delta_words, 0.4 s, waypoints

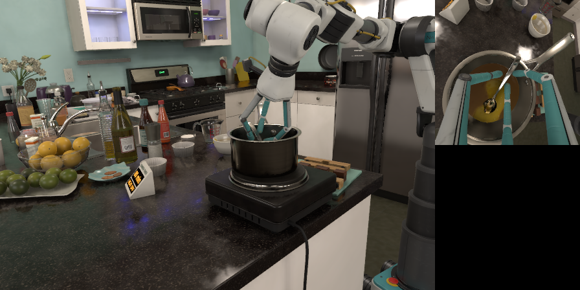R 96 206 773, -17 83 53, 93 -4 36, 28, tips 0 -20 199, 18 10 200, -18 10 200. Base. Camera 371, -2 28 96, 100 5 0

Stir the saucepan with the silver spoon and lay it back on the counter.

R right 0 close 2t500503500i497498500m503499500 B500500500
